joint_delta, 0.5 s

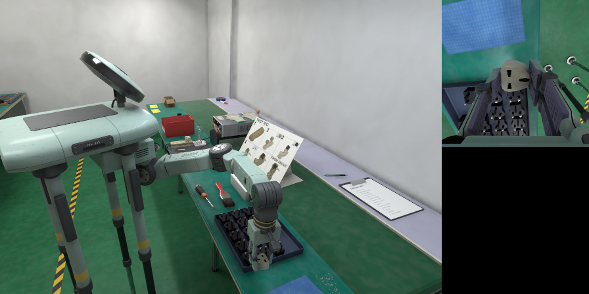R joints 50 107 89 66 75 98 -2, 286 -618 117, 1 0 -100, -90 43 -1, 40. Torso joints 544. Base. Camera -216 -994 781, 60 68 -41, 75 -66 0

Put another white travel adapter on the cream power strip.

R498495504506502494497491 T555 B500500500
